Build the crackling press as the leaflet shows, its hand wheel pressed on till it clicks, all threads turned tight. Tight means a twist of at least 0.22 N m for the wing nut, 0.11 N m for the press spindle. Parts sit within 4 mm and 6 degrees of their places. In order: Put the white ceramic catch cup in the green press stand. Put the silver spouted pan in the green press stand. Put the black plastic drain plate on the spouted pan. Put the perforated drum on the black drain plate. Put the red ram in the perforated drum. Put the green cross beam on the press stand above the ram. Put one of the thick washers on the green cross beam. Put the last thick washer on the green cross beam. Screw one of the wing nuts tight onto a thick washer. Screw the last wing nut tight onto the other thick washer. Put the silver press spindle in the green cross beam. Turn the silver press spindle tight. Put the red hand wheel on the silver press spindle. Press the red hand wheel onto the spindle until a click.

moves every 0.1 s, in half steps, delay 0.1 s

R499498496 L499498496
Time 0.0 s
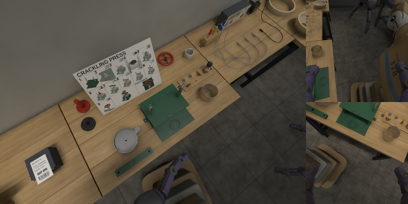C571 R602611254467591525553496585126t500426646i500574647e676561215 L524581231578559521535486407126t500575646i500426647e438558166

B502496504
B506487514
B511475528
B518463543
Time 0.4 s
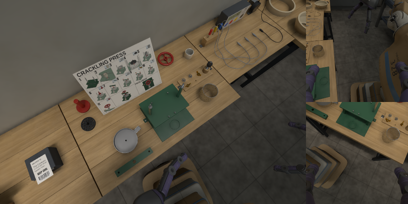C571 R601611259467591524550495587126t500426646i500574647e678561224 L524581232578558524539486409126t500575646i500426647e441558166

B523454553
B527445562
R502498501 B529442566
B530441568
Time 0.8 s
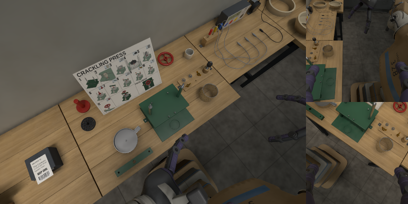C571 R600611285463591518535496594126t500426646i500574647e680561262 L528581246572559537553486417126t500575646i500426647e457558165

B528445563
B525449558
B520458547
B514469535
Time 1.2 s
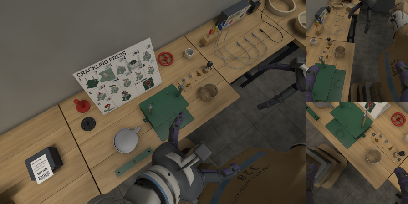C571 R594611310460591511519496598126t500426646i500574647e677561299 L529582260565559548566486426126t500575646i500426647e472558167

B508482520
hold
hold
hold
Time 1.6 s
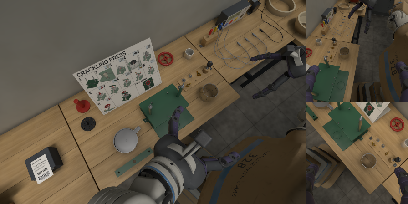C571 R592611314460591510515495599126t500426646i500574647e675561307 L529581261564558550569486429126t500575646i500426647e475558167

hold
hold
R499508511497502509500t500510500i500490500 L497488497500498500500
R497516520493506517500t500512500i500488500 L490482488501494502500
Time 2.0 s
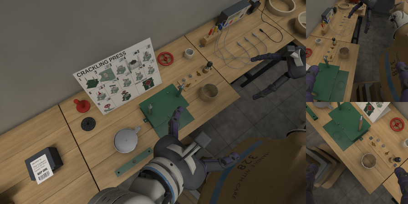C571 R592612315458590510516497599126t500428646i500571647e676563309 L529581261564559550569486429126t500575646i500426647e476558168

R497522524492506521500t500511500i500489500e529556514 L485492484499492502500
R495522526492506521500t500508499i500490499e540524465 L481510485497490503500
R493522527492508523500t500506500i500489500e541516454 L478520483497488503500
R496522528490510524500t500505500i500489500e533542484 L478520482499488504500
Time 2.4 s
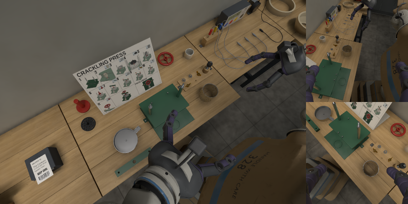C571 R590617321445583506520506598098t500442646i500556647e683571306 L525582259559560554574486434126t500575646i500426647e476558163

R495528533489512526500t500506500i500495500e524572512 L473526479497486505500
R492538542486514529500t500507500i500496500e524578510 L463538475495480506500
R490544549484516532500t500508500i500496500 L456546471495476506500
R487548554483520534500t500504501i500487500 L449552463494474508500
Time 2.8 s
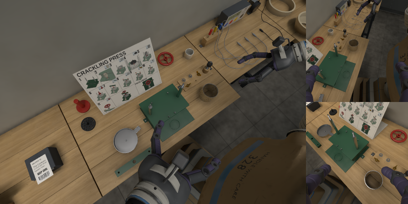C571 R588624330429571504526521594083t500449646i500549647e689585307 L518590255549564560583488445126t500575646i500426647e475560155

R485560567478528538500t500500499i500498500 L434564455490466509500
R481572583474534539500t500501500 L419576447488460510500
R481582596473540535500 L410588443486456508500
R479582596473540527500t500502500 L411590445485456506500
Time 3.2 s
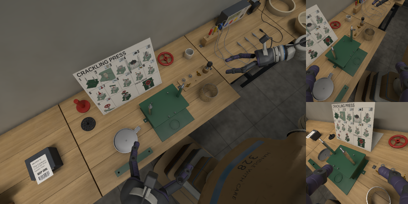C571 R583637346415551510536545582078t500451646i500546647e690593308 L501605245529570565595489469126t500575646i500426647e474567143

R477580592474540516500 L413588447485458506500e500532458
R476582595475538507500 L411590445483456505500
R477578592478536496500 L413588445482456503500
R476576593480532487500 L413588445484456503500
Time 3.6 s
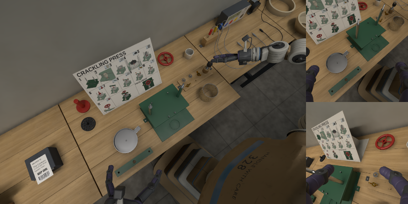C571 R578654366416549523551560561078t500453646i500547647e681599320 L483624235507578563600490500126t500575646i500426647e473575136

R474576593482530476500 L413590445484454503500
R473574592488526468500 L415590446484450503500
R474574593495522462500 L419590445484444503500e494518500
R472572594499518456500 L422590442485440505500e490518509
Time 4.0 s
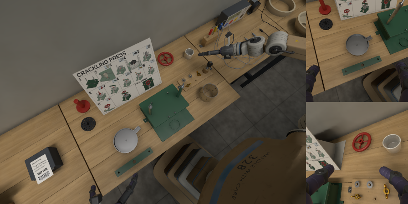C571 R573670386432566531572553546078t500453646i500547647e665607333 L465644223487584553593493535126t500575646i500426647e472582132

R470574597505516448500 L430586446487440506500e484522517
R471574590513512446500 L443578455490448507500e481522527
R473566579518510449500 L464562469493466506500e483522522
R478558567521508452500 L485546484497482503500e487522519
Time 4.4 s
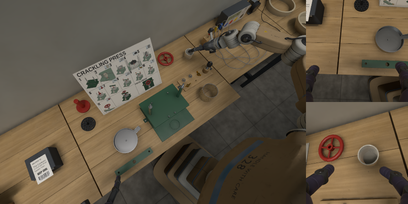C571 R567686405460582541588522542078t500453646i500547647e636613343 L452660214468587538576500565126t500575646i500426647e469587135

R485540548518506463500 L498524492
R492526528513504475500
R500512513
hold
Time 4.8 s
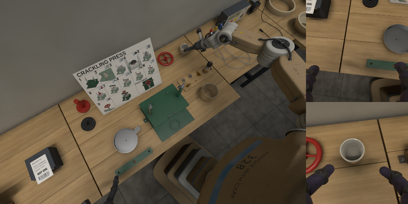C571 R565692413477584549591501541078t500453646i500547647e619615342 L451664213466587537574500567126t500575646i500426647e469589136

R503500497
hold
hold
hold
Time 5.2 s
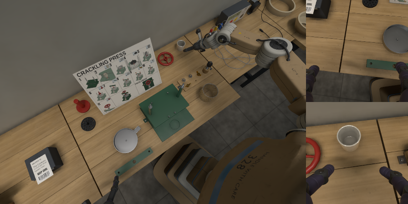C571 R565693413478584550591500540078t500453646i500547647e619615342 L452664213466587537574500567126t500575646i500426647e468589136

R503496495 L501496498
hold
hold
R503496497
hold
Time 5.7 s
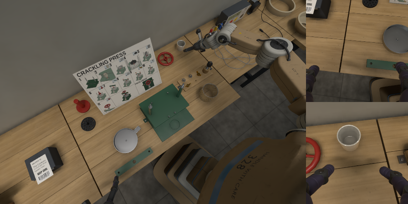C571 R565692413478584550591500540078t500453646i500547647e619615342 L452663213466587537574500567126t500575646i500426647e469589136

hold
R509496487499502498500
R517496478497504497500
R523494472495506497500
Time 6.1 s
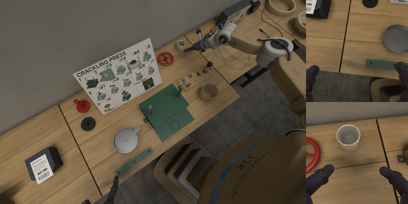C571 R566692412479584549592500540078t500453646i500547647e621615343 L451663213466587537574500567126t500575646i500426647e469589136

R525494472493508498500
R518498478496506499500
R512502484498504499500
R507502489
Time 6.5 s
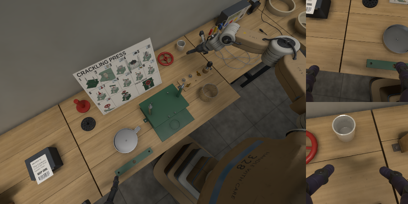C571 R570692407482586547593500536078t500453646i500547647e625614343 L452663213466587537574500567126t500575646i500426647e469589136

hold
hold
hold
B503498501
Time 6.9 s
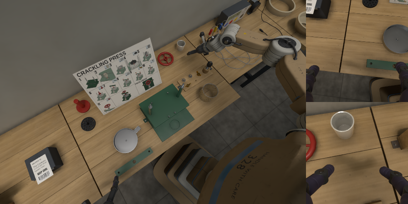C571 R571693406483586547594500535078t500453646i500547647e626614343 L451663213466587537574500567126t500575646i500426647e469589136

B511492505
B521484510
B530478514
B535474515
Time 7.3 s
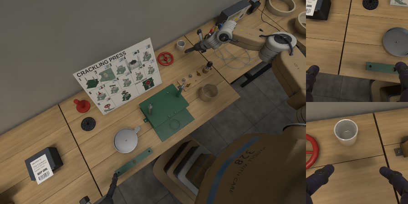C571 R563693417481586547593500538078t500453646i500547647e620614353 L449663220465587536572500570126t500575646i500426647e468589143

B536474515
L505496496 B531477514
R505492494 B523483511
B511492505
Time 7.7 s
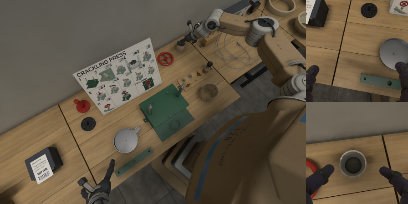C571 R553694430480587546591500541078t500453646i500547647e612614370 L446663230464587534569500572126t500575646i500426647e468589153

hold
hold
hold
hold
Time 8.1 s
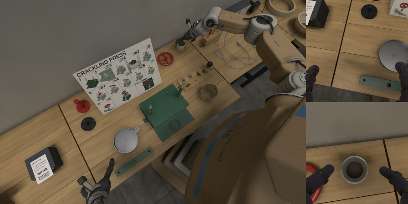C571 R553692430480586546591500541078t500453646i500547647e611614371 L446663229464587535569500572126t500575646i500426647e468589154

hold
hold
hold
R499508496
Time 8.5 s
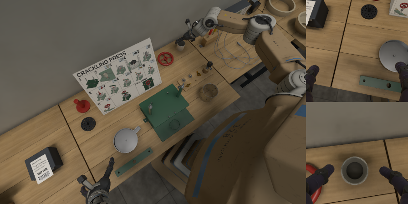C571 R553693430480586546591500541078t500453646i500547647e611614371 L446663230464587535569500572126t500575646i500426647e468589154

R497522497
R497534497
R497534497
R499532498
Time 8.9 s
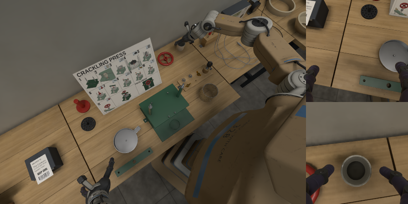C571 R552699430480587546591499541078t500453646i500547647e609617370 L446663230464587535569500572126t500575646i500426647e468589154

R501524498
hold
R503502497
hold
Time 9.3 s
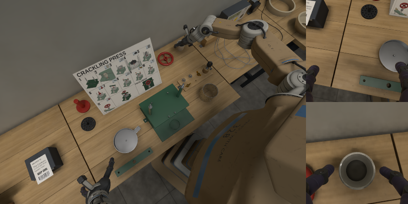C571 R552703430480586546591499541078t500453646i500547647e608619369 L446663230464587535569500572126t500575646i500426647e468589154

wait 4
R500494500
hold
hold
hold
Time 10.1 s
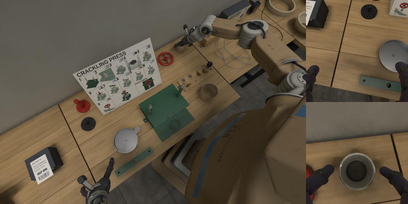C571 R551703430480586546591500541078t500453646i500547647e608619369 L446663230464587535569500572126t500575646i500426647e468589154

Rt500511500i500489500
Ri500488500
Rt500510500i500488500
Rt500511500i500488500
Rt500512500i500488500
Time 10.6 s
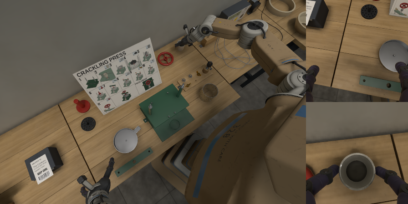C571 R551703430480586546591500541055t500464646i500536647e608619369 L446663230464587535569500572126t500575646i500426647e468589154

Rt500501499i500497499
Rt500504498i500490497
Rt500508498i500483496
R501490498t500512498i500483496
R501476498t500513497i500483496
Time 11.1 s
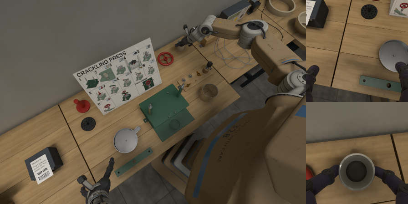C571 R552703430480586546591499541051t500465646i500533646e608619369 L446663230464587535569500572126t500575646i500426647e468589154

R501466498
R501462498
R501468498t500512498
hold
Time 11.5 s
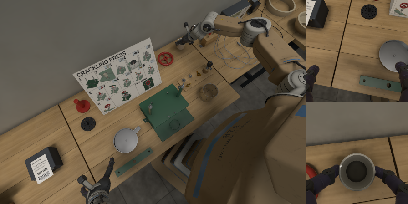C571 R551697430480586546591500541051t500466646i500533646e610616370 L446663230464587535569500572126t500575646i500426647e468589154

R503492497
hold
hold
R495492483500498500500
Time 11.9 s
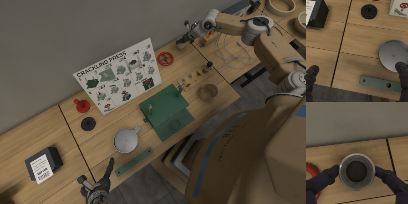C571 R552696430480586546591499541051t500466646i500533646e610615370 L446663230464587535569500572126t500575646i500426647e468589154

R489484464500492500500
R479474437500486500500
R473466416498480501500
R463460396498476501500
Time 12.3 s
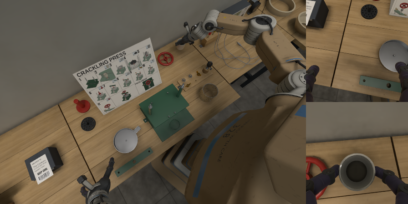C571 R547692419476586544587500549051t500466646i500533646e614613371 L446663230464587535569500572126t500575646i500426647e468589154

R460456387500472500500
R459456383500472500500
R460456378498470501500
R458456379498470501500
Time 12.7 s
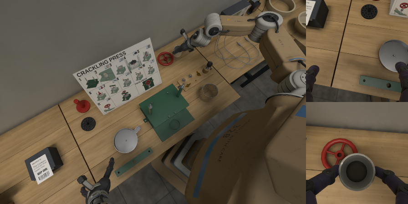C571 R540684398468586540578500563051t500466646i500533646e615611371 L446663230464587535569500572126t500575646i500426647e468589154

R458456381498472499500
R458458381498472499500e444468496
R458456381498470499500e440444495
R458456379498470499500e430430488
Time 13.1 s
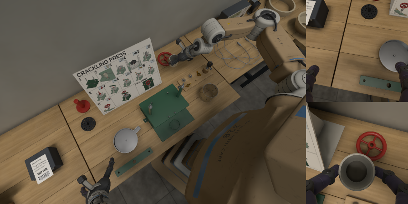C571 R531676374461586532563500577051t500466646i500533646e605604371 L446663230464587535569500572126t500575646i500426647e468589154

R460458378498470499500e423428479
R462462380499472496500e420430470
R464464379499470496500e420438461
R468472378499470496500e423456458
